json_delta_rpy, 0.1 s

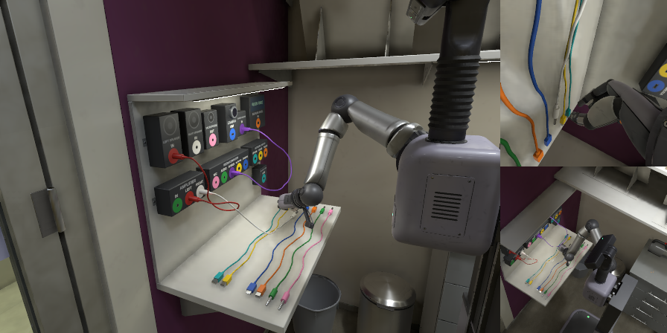R 457 -281 57, 7 -78 -62, 100 9 -1, 8, tips 13 25 104, 13 53 106, 6 37 62, -9 34 56. Base. Camera 143 675 534, 42 -86 -30, -90 -43 -4

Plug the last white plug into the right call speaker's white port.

{"arm": {"position": {"x": 0.8, "y": -3.6, "z": -5.0}, "rotation": {"roll": 0.1, "pitch": -0.2, "yaw": -0.5}}}
